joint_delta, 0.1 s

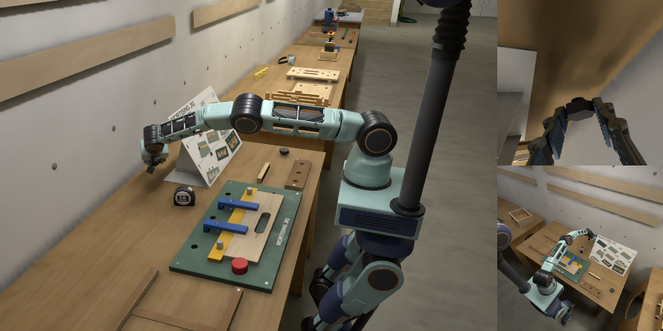R joints -13 79 -28 43 -25 44 -93, 818 -136 897, 39 -63 -67, 85 52 0, 40. Torso joints 400. Base. Camera 92 1099 1615, 24 -85 -47, -96 -28 2

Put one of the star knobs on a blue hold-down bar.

R454473500521498535519490 B500500500
